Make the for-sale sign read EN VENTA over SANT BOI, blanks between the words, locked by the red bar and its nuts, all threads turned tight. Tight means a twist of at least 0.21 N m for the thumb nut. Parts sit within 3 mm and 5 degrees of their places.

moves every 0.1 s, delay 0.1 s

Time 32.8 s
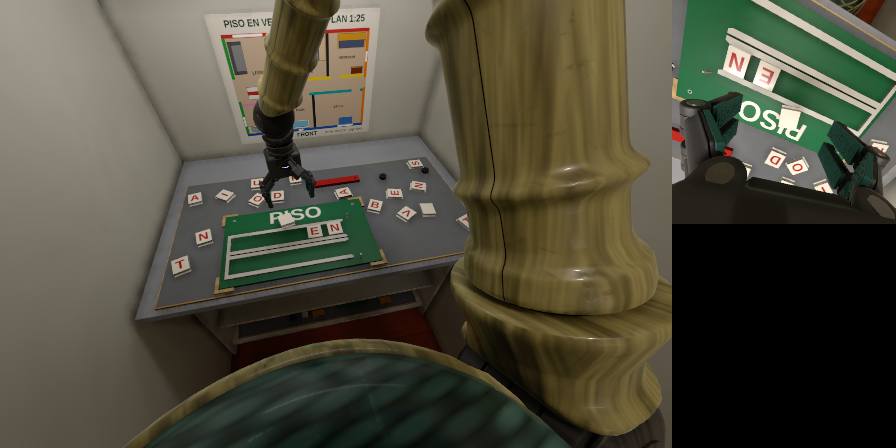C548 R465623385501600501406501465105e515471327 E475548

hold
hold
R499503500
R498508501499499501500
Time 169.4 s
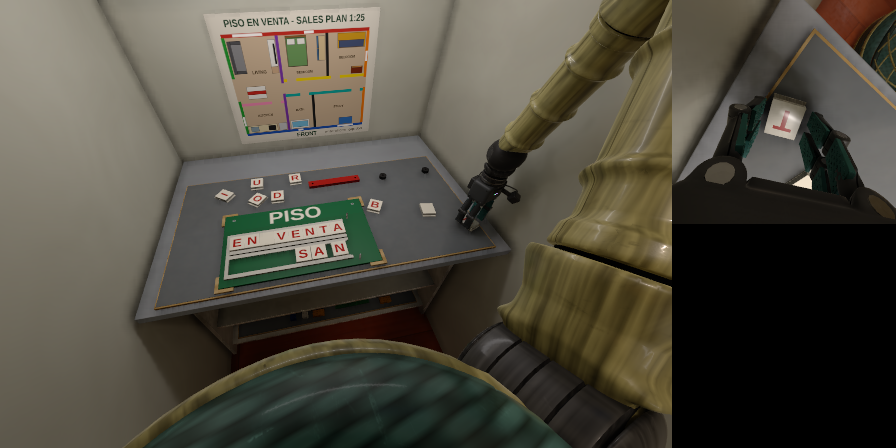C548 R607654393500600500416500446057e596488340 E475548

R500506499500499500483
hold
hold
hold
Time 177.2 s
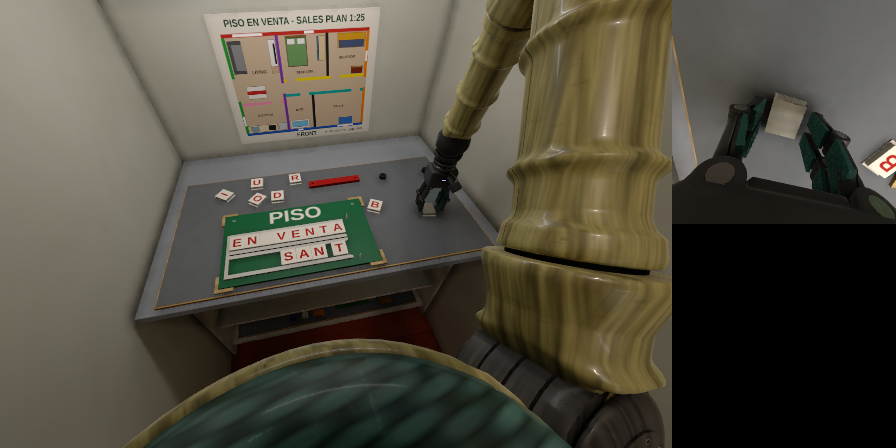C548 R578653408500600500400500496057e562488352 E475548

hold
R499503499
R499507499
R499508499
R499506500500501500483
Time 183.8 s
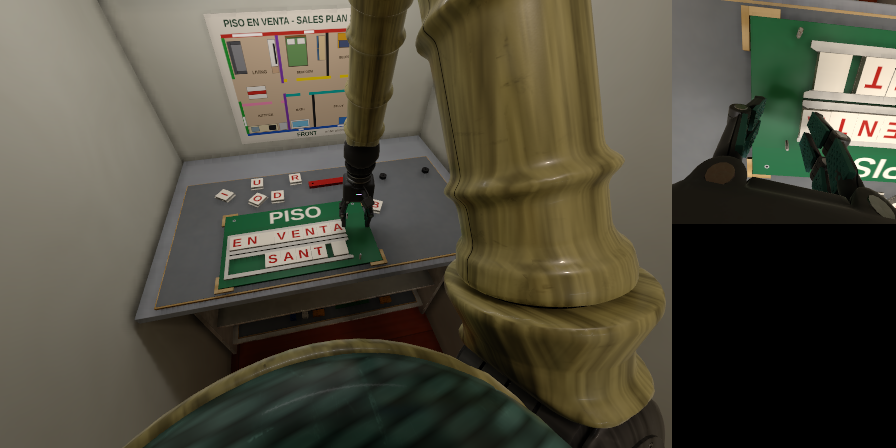C548 R517645388499600500400499505057e517478338 E475548

R531511549501516500500
R527514541501513500500
R521514531501510499500
R512511519501506499500
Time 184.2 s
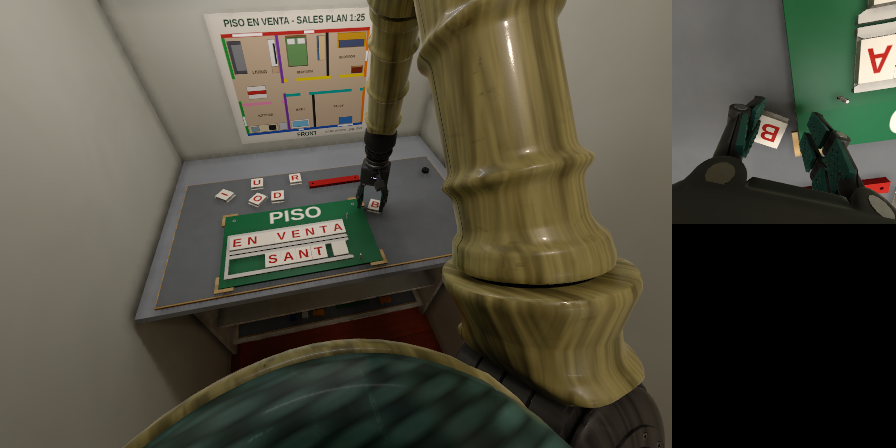C548 R530650408500600499403500526057e521488349 E475548

R504508509501503500500
R502504503
hold
hold
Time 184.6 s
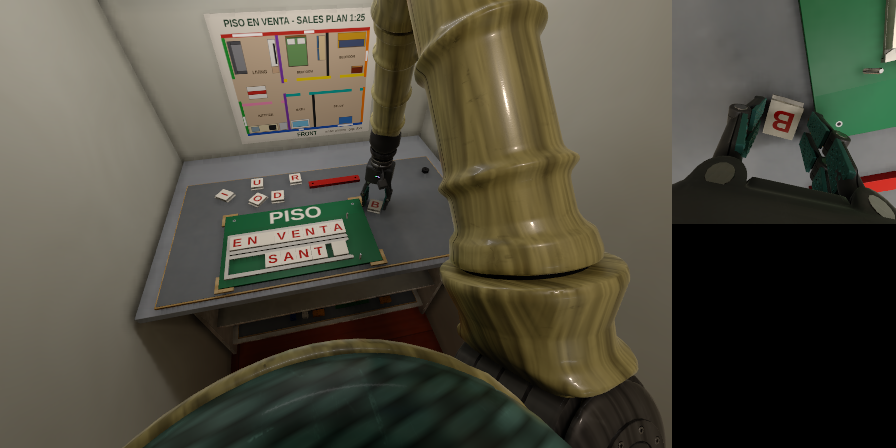C548 R532653412500600500405500530057e522490352 E475548

hold
R500499499500500500493
R501499500
hold
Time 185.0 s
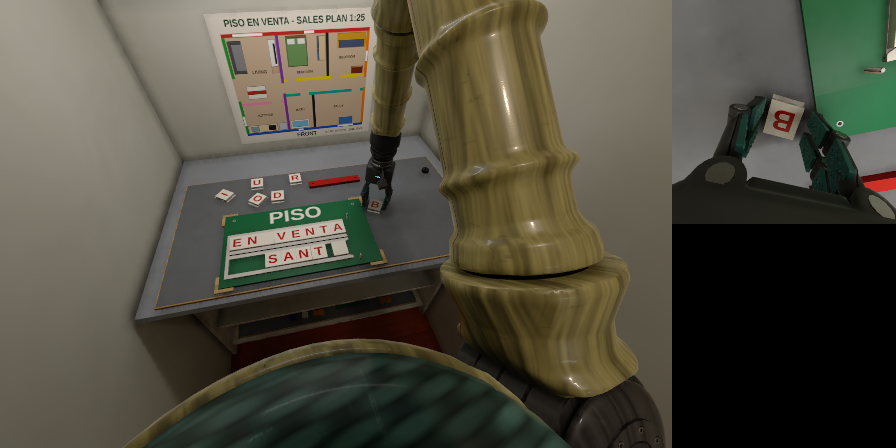C548 R532653412500600500405500530052e522490351 E475548

R501501500
R500505499
R500508499
R500508500
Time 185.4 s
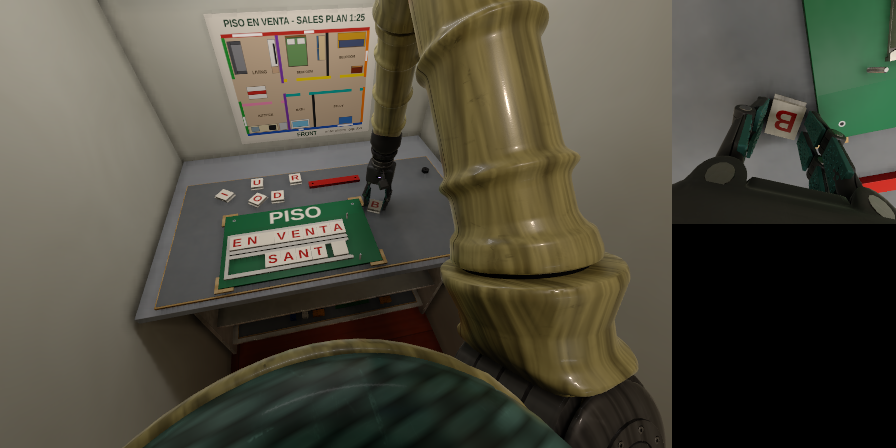C548 R533654412500600500405500530050e522491353 E475548

R499505501500500500490
R499501500
hold
hold
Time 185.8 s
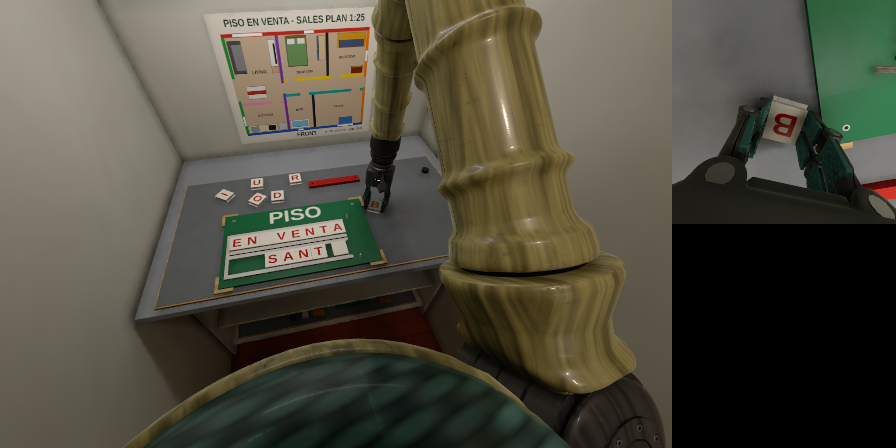C548 R533656412500600500405500530043e522492353 E475548

R500499500
R500494500
R500488499
R499480496500499499500
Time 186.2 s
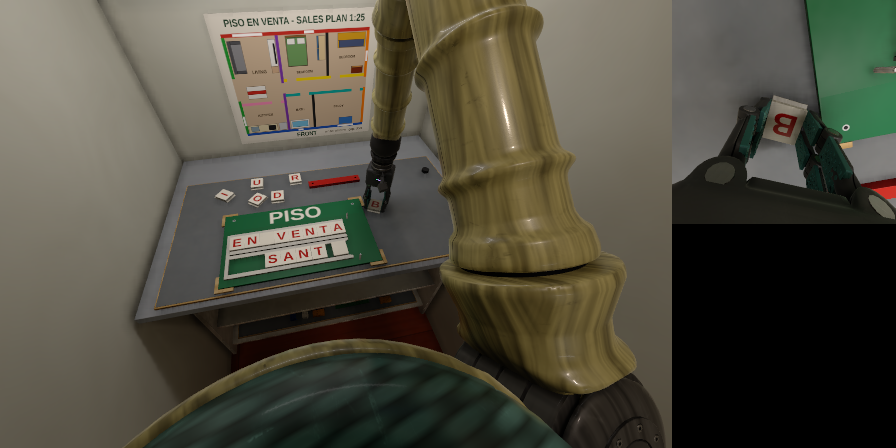C548 R533654412500600500405500530043e522490352 E475548

R497476492500497499500
R493477480500493500500
R490481467500489500500
R486489454500485500500
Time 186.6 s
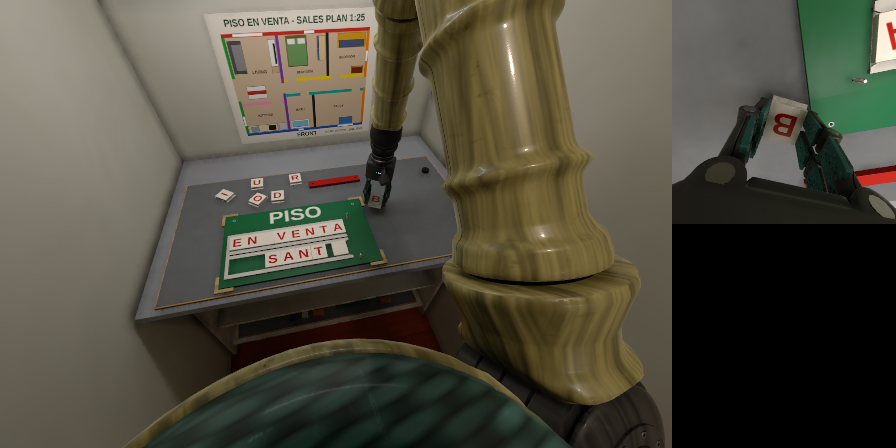C548 R531645406500600500403500523043e522481343 E475548

R481496444499482500500
R480501440499480500500
R481503442499480500500
R484504450499483500500
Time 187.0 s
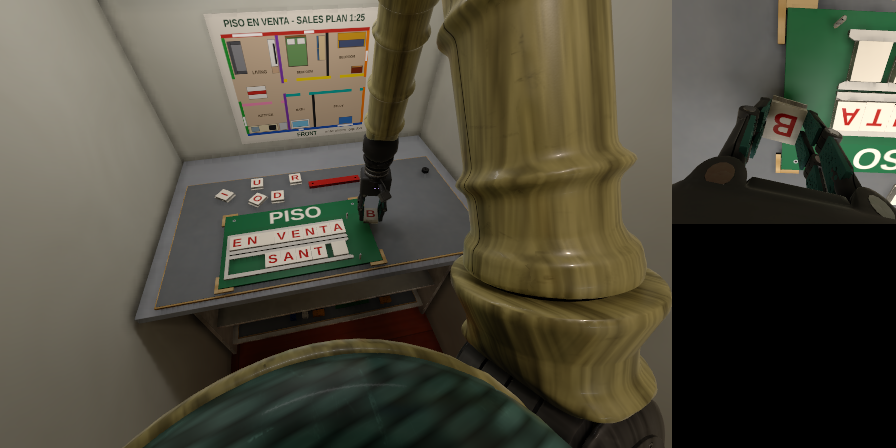C548 R523644382500600501400500496043e522474334 E475548

R487504461499487500500
R492504476499491500500
R496503489
R499502496
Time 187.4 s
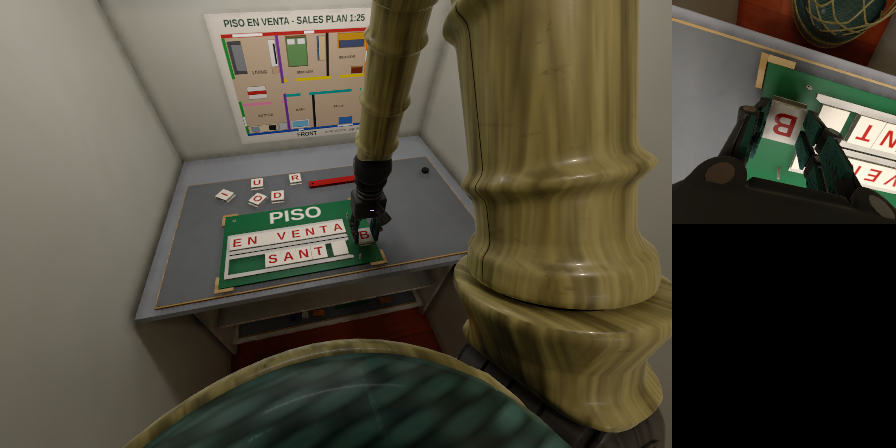C548 R519645368501600500402501479043e522472331 E475548

hold
hold
hold
R499507500500499500500
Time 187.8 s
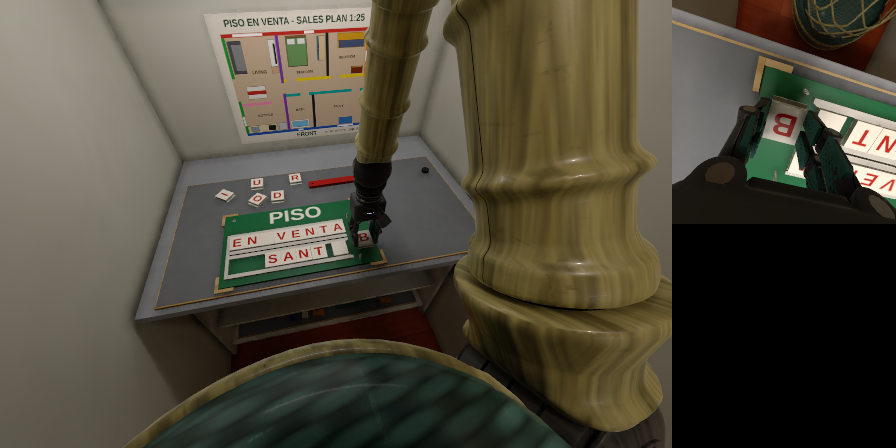C548 R518646368500600500402500479043e522472331 E475548

R499514500
R498517500
R498514500
R498511499
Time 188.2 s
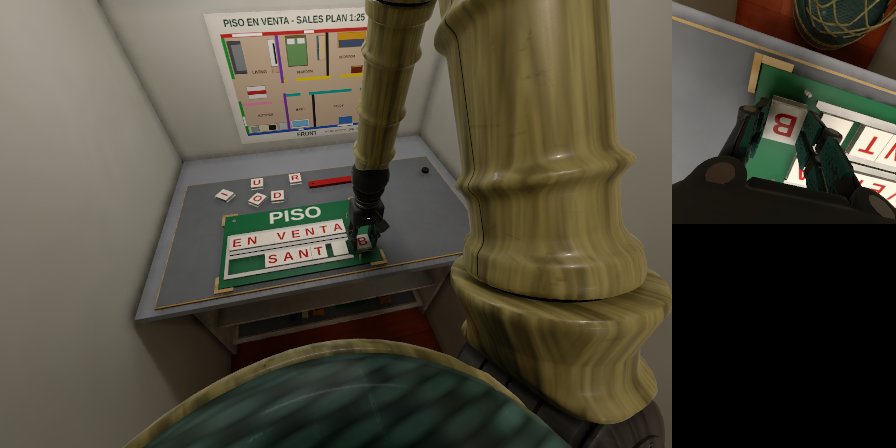C548 R518652367500600499402500478043e521477337 E475548

R497508499
R495504498
R492501498
R487501497
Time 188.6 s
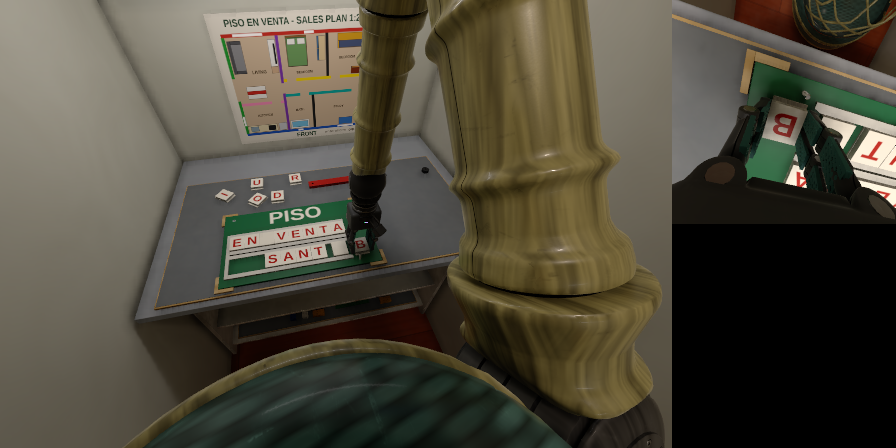C548 R516654367500600500402500478044e519478339 E475548

R483501496
R480501495
R478501495
R477500495
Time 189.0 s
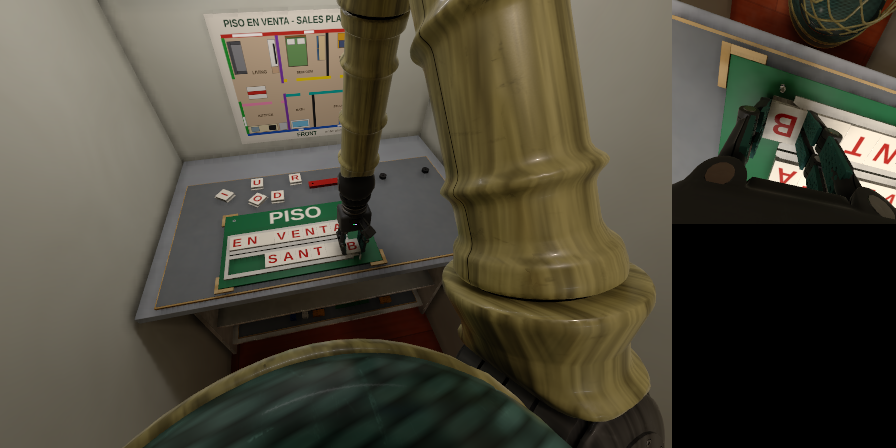C548 R508654365500600500402500478044e512479336 E475548

R479500495
R484500497
R491500498500500500510
R496500499500500501507
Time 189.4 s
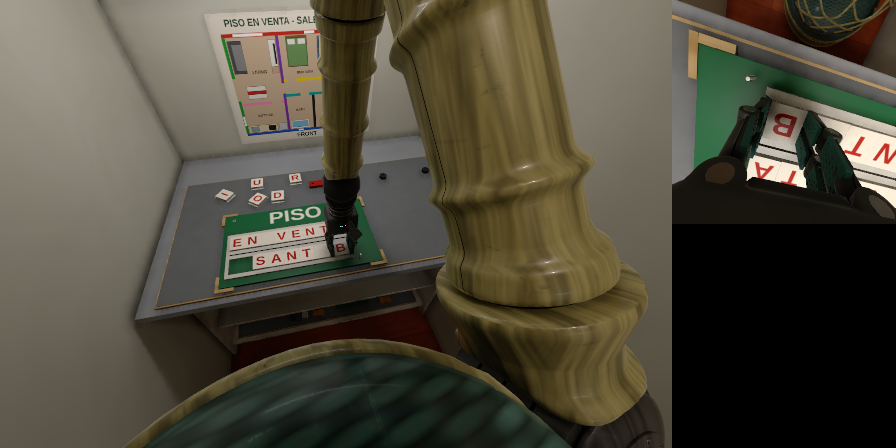C548 R501654364501600500402500478047e507479334 E475548

hold
hold
hold
hold
